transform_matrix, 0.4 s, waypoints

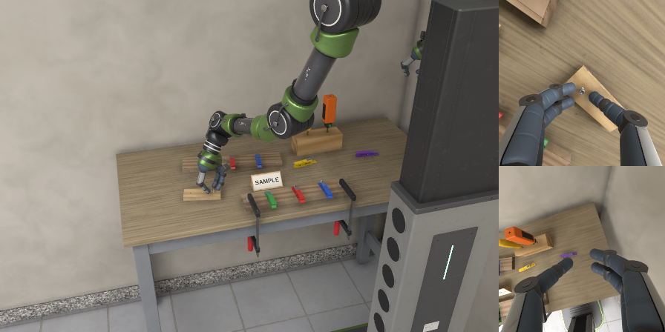R 508 -272 361, 50 -5 -87, -21 -98 -6, 25, tips 0 -22 145, 12 20 146, -12 21 146. L 480 473 33, 2 -3 -100, -46 89 -3, 19, tips 0 19 145, 12 -17 146, -12 -18 146. Base. Camera -956 724 1038, 82 -22 -53, -27 -96 -1
right matrix: 0.844 -0.205 0.496 0.508 -0.208 -0.977 -0.051 -0.272 0.495 -0.060 -0.867 0.361; gripper: 0.025; thumb: 0.000 -0.022 0.145; index: 0.012 0.020 0.146; middle: -0.012 0.021 0.146
left matrix: -0.888 -0.460 0.017 0.480 -0.460 0.887 -0.027 0.473 -0.003 -0.032 -0.999 0.033; gripper: 0.019; thumb: 0.000 0.019 0.145; index: 0.012 -0.017 0.146; middle: -0.012 -0.018 0.146
base: 0.000 0.000 0.000

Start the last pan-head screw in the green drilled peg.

right index: 0.012 0.019 0.146; middle: -0.012 0.020 0.146
left matrix: -0.888 -0.460 0.018 0.481 -0.460 0.887 -0.028 0.473 -0.003 -0.033 -0.999 0.032; gripper: 0.010; thumb: 0.000 0.014 0.146; index: 0.012 -0.012 0.146; middle: -0.012 -0.014 0.146
